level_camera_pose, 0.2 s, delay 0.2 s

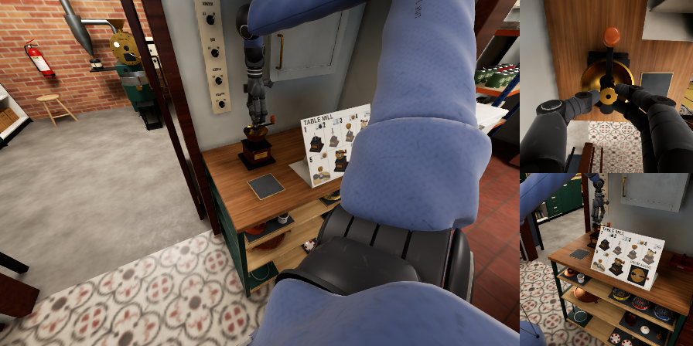R -21 346 794, -1 100 0, 43 1 -90, 20, tips 0 -21 176, 15 22 177, -15 20 177. Base. Head -46 40. Camera 577, 0 65 76, 100 0 0
R495586449499600500543501410020t500500500i500500500m500500500 B500500500 E500500

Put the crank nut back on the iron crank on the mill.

R495589449499600500543501410006t500514495i500488497m500490497
